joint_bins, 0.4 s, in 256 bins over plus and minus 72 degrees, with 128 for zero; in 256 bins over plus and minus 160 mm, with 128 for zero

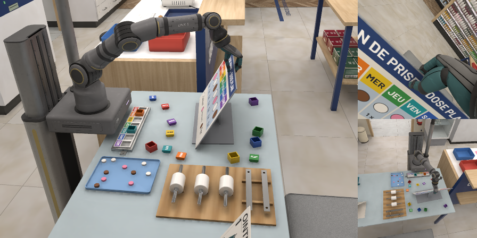R joints 19 48 55 58 -50 63 27, 635 82 1083, -14 0 -99, 99 1 -14, 0, tips 13 32 104, 17 42 105, 6 44 104. Torso joints 581. Base. Camera 665 -1292 1682, -16 84 -51, 99 15 -5

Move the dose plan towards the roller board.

136 118 131 141 132 126 131 0 128 128 128 128 128 128 128 128 128 128 128 128 128
